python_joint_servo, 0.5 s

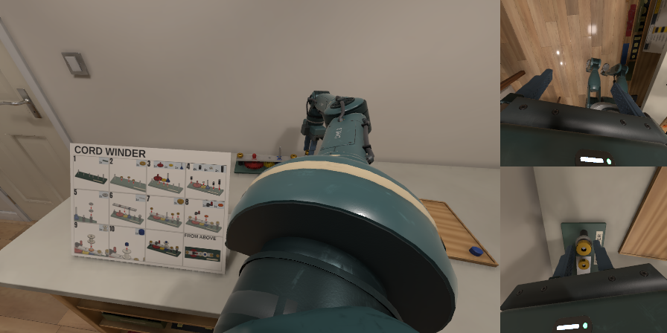R joints 49 97 -75 29 -64 82 76, 131 -822 94, 2 1 -100, -57 82 0, 36. L joints -2 124 33 118 -46 96 -139, 306 294 338, 0 0 -100, 0 -100 0, 110. Torso joints 344. Base. Head -66 34. Camera 66 -80 490, 34 -75 -56, -91 -41 0
right.servo_j([0.847, 1.694, -1.302, 0.503, -1.113, 1.437, 1.326])
right.gripper.move(0.036)
left.servo_j([-0.041, 2.164, 0.578, 2.058, -0.804, 1.679, -2.418])
left.gripper.move(0.110)
torso.move(0.344)
base.move(0.000, 0.000, 0.000)
head.move(-1.144, 0.597)

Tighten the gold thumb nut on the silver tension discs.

right.servo_j([0.836, 1.667, -1.265, 0.452, -1.135, 1.467, 0.244])
left.servo_j([-0.042, 2.165, 0.578, 2.058, -0.804, 1.678, -2.418])
